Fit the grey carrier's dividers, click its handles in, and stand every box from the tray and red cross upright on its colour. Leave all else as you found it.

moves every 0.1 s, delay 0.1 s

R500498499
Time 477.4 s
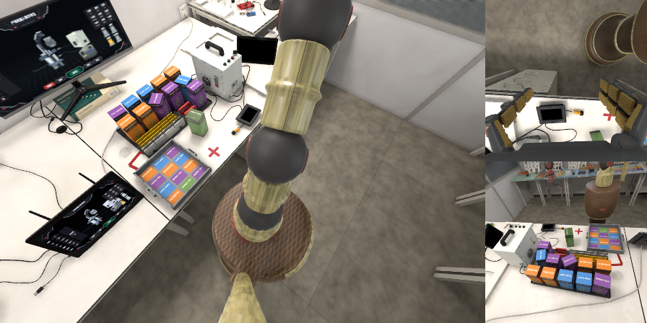C563 R548686406500600499448499414132e529541337

B502497500
B506488500
B511476500
B517465500
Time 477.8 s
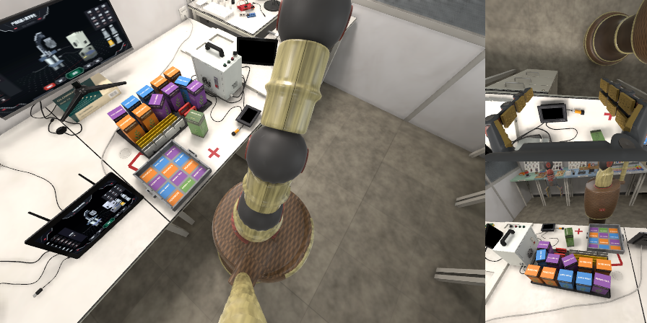C563 R548686407500600500448500414132e530541339

R501501502 B522455500
B526448500
B529442500
B530440500
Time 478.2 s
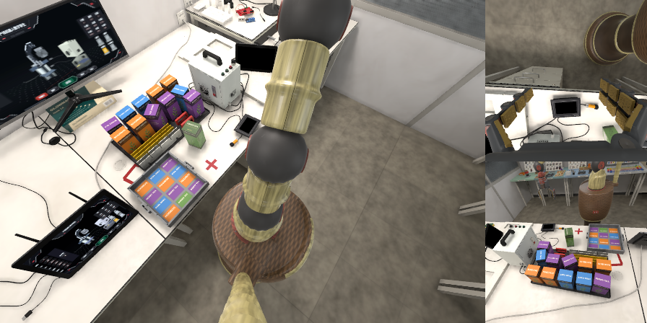C563 R548687406500600499448499414132e529541335

B530440500
B528443500
B525449500
B521458500
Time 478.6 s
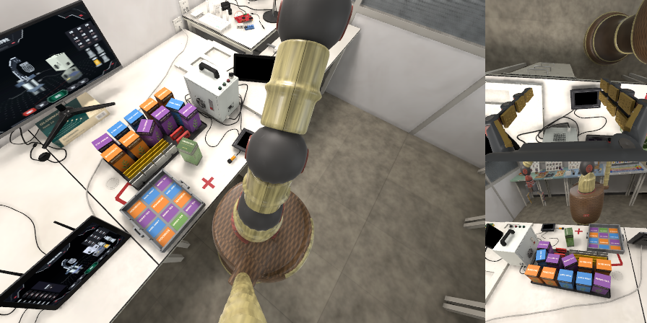C563 R548687405500600499448499414132e529541334

B516468500
B510479500
hold
hold
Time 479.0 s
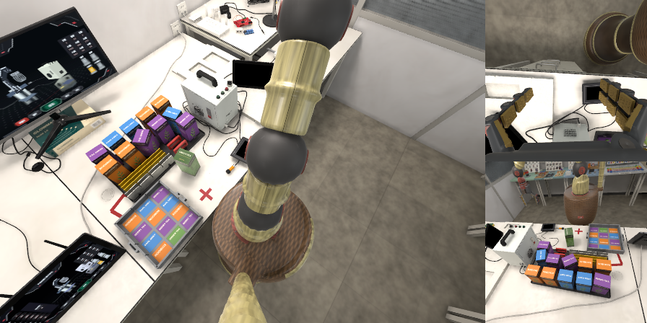C563 R548687404500600499448499414132e529540334

hold
hold
hold
hold
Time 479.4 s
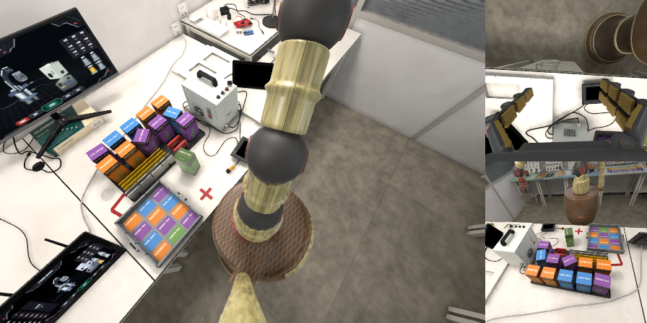C563 R548686406500600499448499414132e529541338

hold
hold
R498497497500500500460
R490491496500500500460
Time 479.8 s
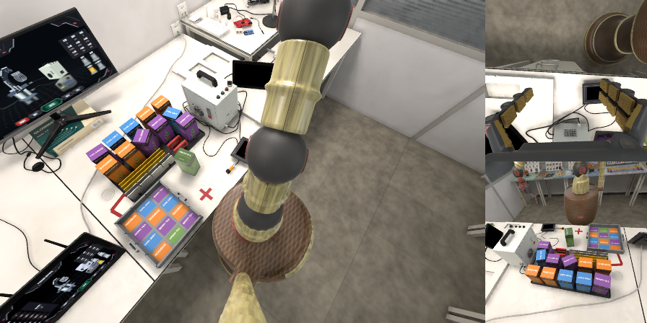C563 R548686406500600499448499414132e529541337

R478485493500500500460
R460484488
R446490482500498500460
R443495482500488501460
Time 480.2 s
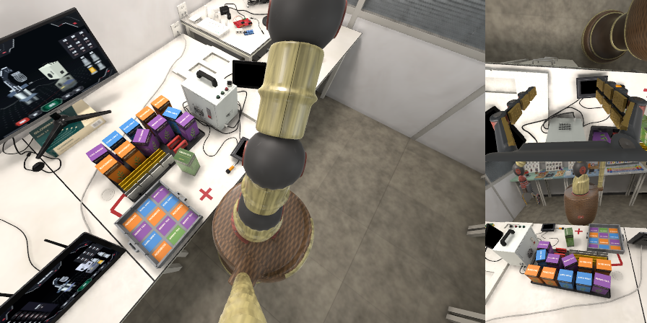C563 R536682403501600499448500414118e524537333

R447498484500478501460
R448500485500474501460
R444502483500475501460
R439501481500478501460
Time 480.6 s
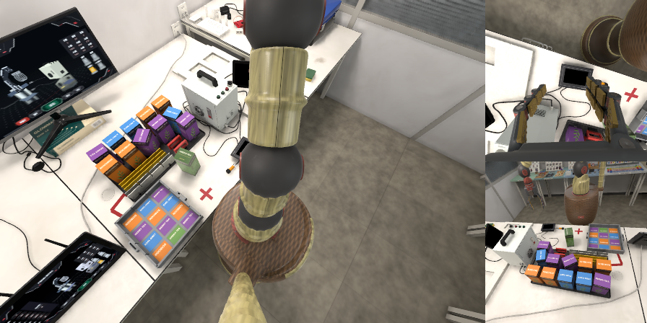C563 R511682395501600500478500402077e513534326

R436502480500480501460
R435502480500482502460
R435502480499483502460
R436501480499483502463
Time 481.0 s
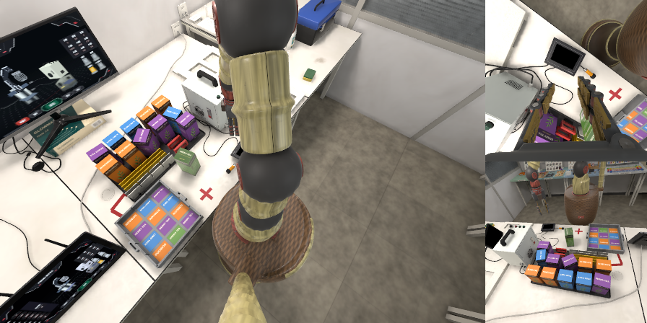C563 R489683389501600500501500400045e506534324

R436502480500482502500
R436502480500482502500
R435501480500482502500
R435501481500482501500
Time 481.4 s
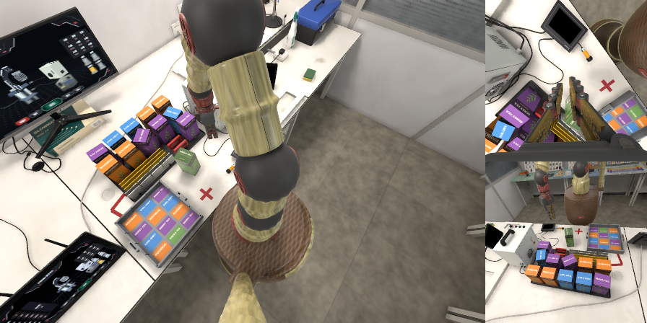C563 R460684380501600500529500404013e493535322

R435502481499482501500
R435502481499482502500
R436502481500482502500
R440501482500477502500
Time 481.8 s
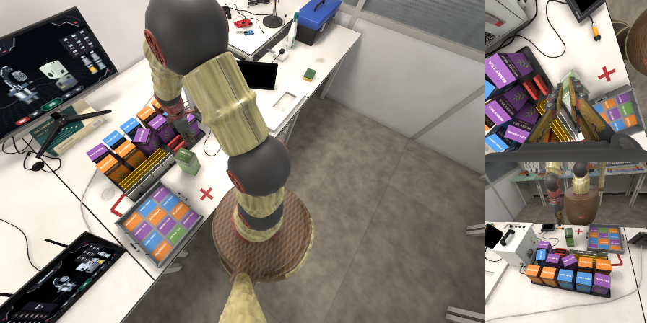C563 R434686372501600501551500414013e481538321

R444502482499473502500
R446504484499475502500
R446508484500480502500
R445514484500488501500
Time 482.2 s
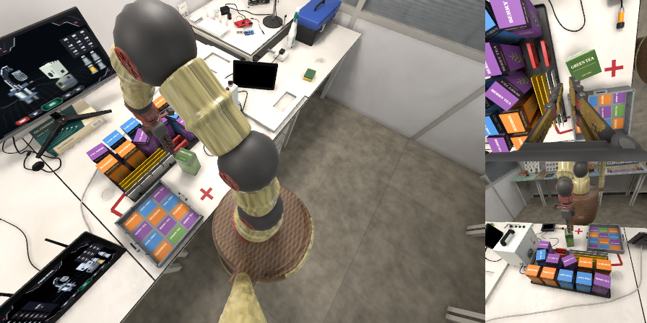C563 R412688365501600500577500436013e469543321

R447521485
R461527489
R477528494
R492518498
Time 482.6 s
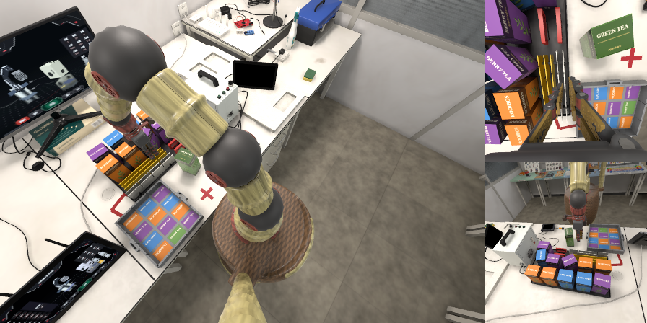C563 R396697361502600500579499439013e459550322

hold
hold
hold
hold
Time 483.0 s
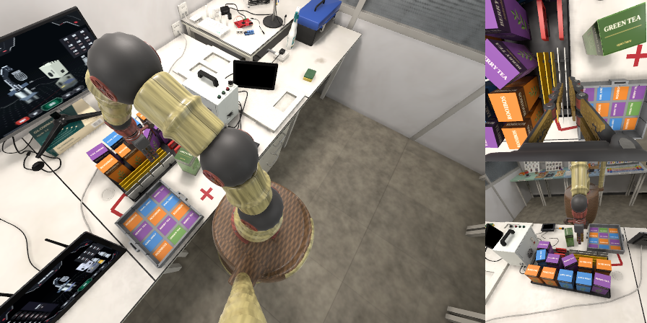C563 R395700360500600500579500439013e455553323

hold
hold
R502498501
hold
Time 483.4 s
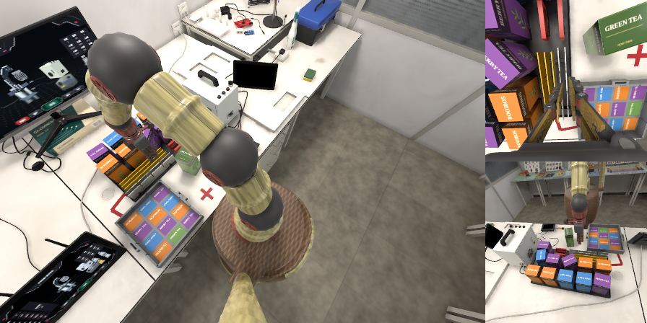C563 R395700360500600500579500439013e455553323

hold
hold
R501501500
R501507500e496511503
R501515500e496518503
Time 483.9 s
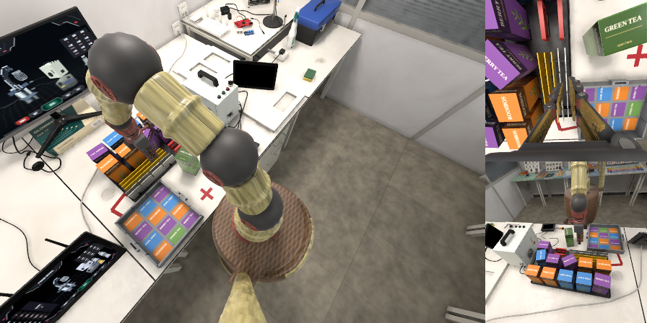C563 R395700361500600500579500439013e455553323

R502521500e496523503
R501518500e497522503
R501511500e499517501
hold
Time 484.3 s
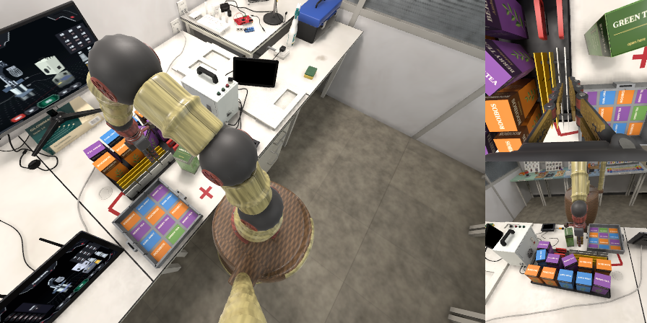C563 R395702361500600500579500439013e455554324

hold
hold
hold
hold
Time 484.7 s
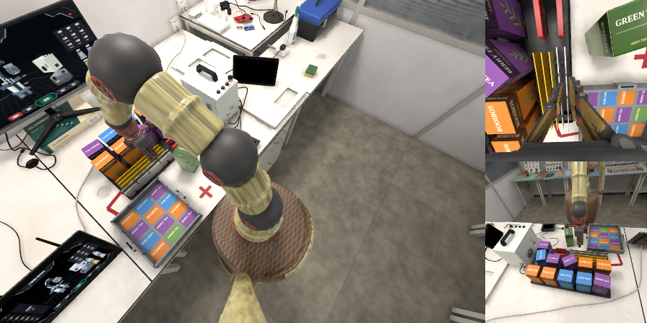C563 R395700361500600500579500439013e455553323

R496506492
R490514483
R485523476
R483527475500499501500
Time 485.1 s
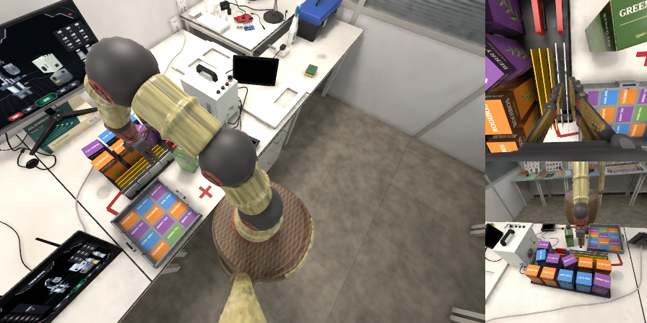C563 R392703357500600500579500439013e452555322

R487527480
R492524488
R496522494
R498520495
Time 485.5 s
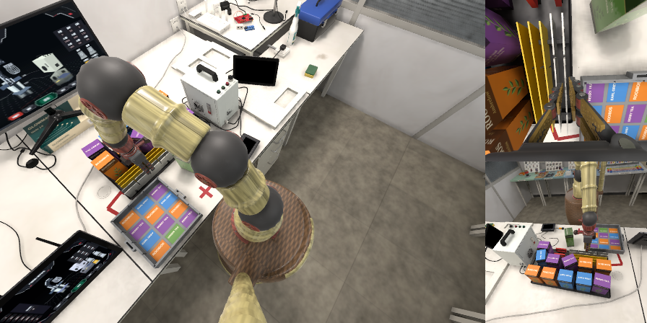C563 R387715350500600500580500440013e445562321

R500512497
hold
hold
hold
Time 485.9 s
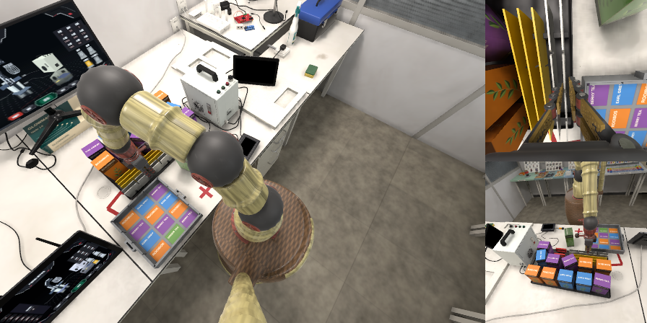C563 R386721348500600500580500440013e442566321

hold
hold
hold
R501497500
hold
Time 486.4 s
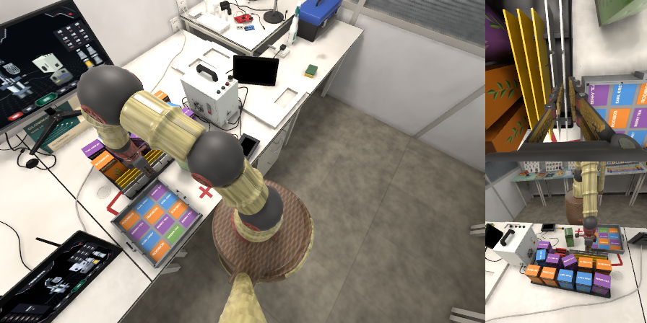C563 R386720348500600500580501440013e442566322

hold
hold
R501498500500500500487
hold
hold
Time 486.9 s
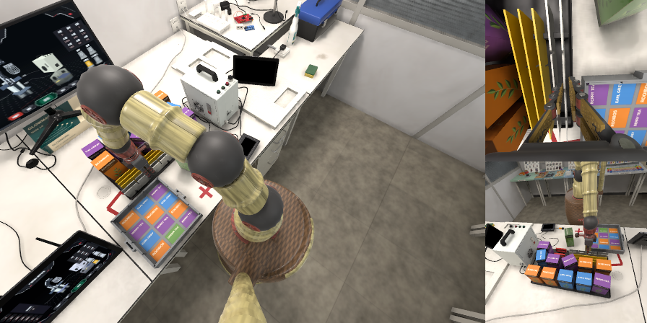C563 R386720348500600500580500440013e442566321

hold
hold
hold
hold
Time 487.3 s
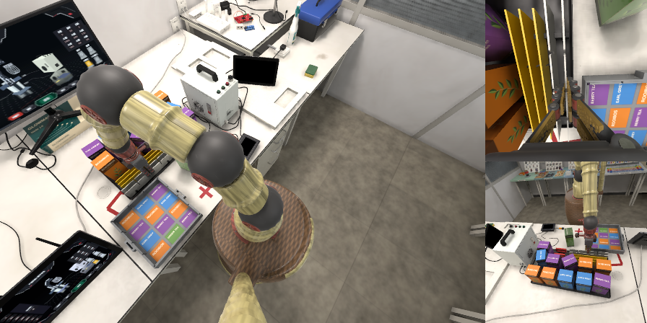C563 R386720348499600500580501440003e443566321

hold
hold
hold
R502484500
R502468496
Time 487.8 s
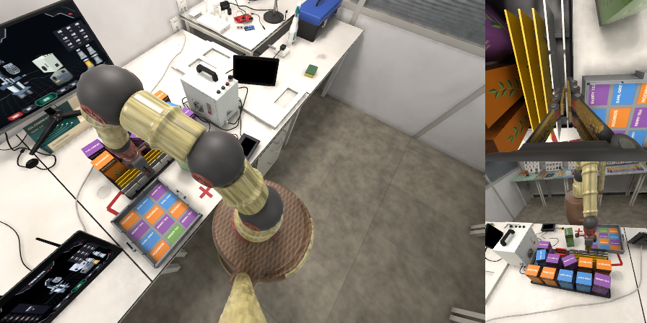C563 R386720348499600501580501440002e443566321

R505456481
R508458464499503499500
R508469460499516500500
R507482463499531500500
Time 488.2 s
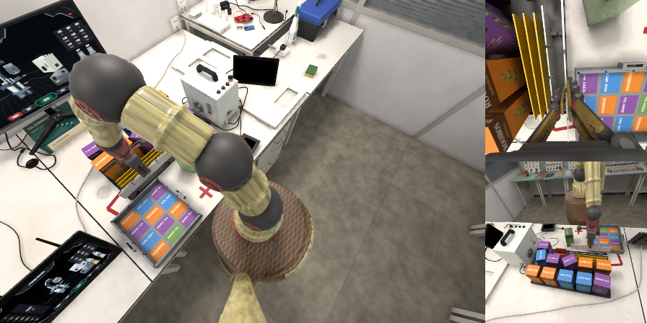C563 R387706341499600501579501439002e449555314

R507492464498539500500
R508494462498541500500
R510494455499541500500
R510493451499541501500
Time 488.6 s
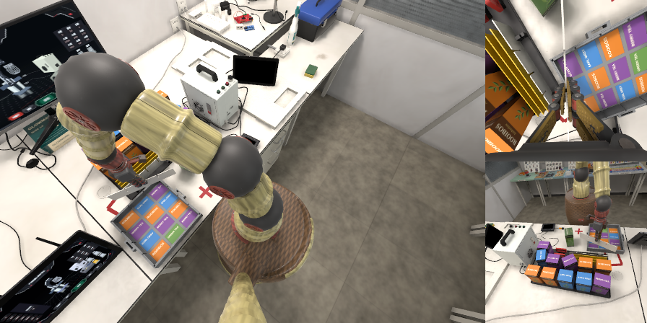C563 R390701326499600500541501409002e453549306

R510494452499541501500
R509495457499541501500
R508497462499541501500
R507498464499539501500
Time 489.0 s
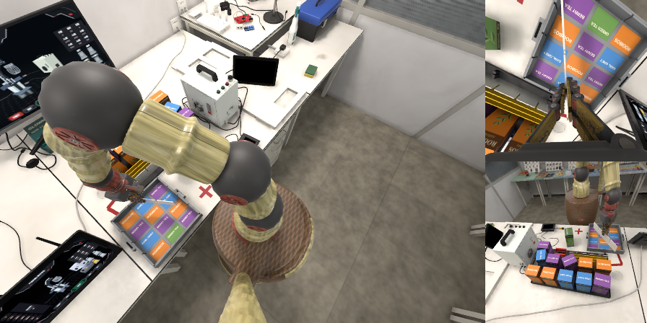C563 R394699307498600502484501401002e457546296

R509501460498531500500
R509503457499521500500
R508510465499511500500
R506515478
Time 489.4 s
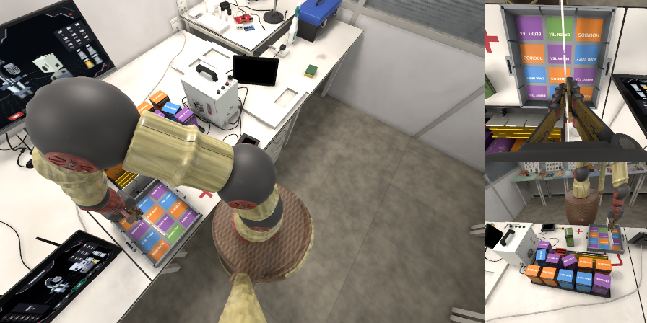C563 R397700291498600502442501418002e458545288

R504512491
hold
hold
R502498500
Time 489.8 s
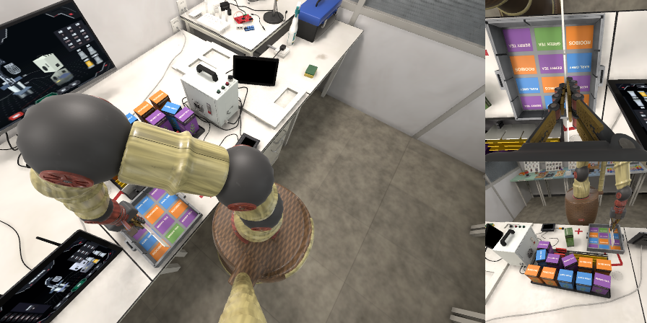C563 R398705285499600502440501420002e456547285

hold
hold
hold
R501499500
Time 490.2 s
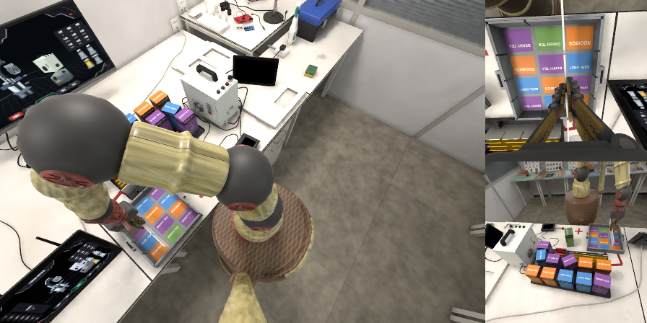C563 R398705285499600502440500420002e455547285

hold
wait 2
R501502501
R500505501
R501507501
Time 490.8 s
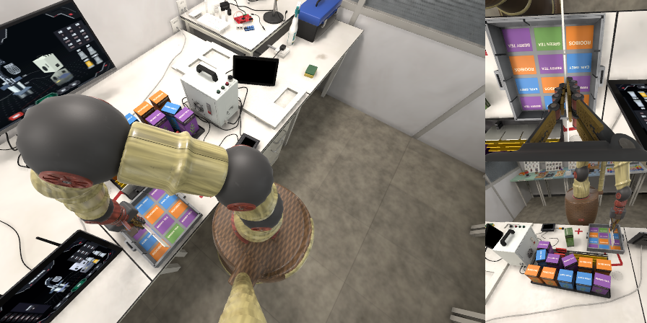C563 R398706285499600502440500420002e455547285

R501506501
R501504501
R501501500
R501501500
